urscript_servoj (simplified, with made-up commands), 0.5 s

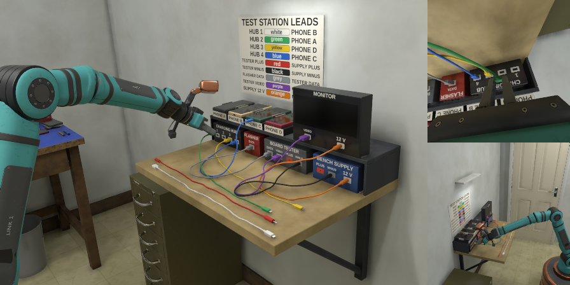R joints -21 21 90 -43 28 56, 967 276 75, 77 -5 -64, 6 100 0, 15. Camera 67 -878 535, 59 74 -33, 77 -64 -7
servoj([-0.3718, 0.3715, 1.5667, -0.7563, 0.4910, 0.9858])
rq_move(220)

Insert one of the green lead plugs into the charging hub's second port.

servoj([-0.3705, 0.4346, 1.5369, -0.8492, 0.4711, 1.0878])
rq_move(255)
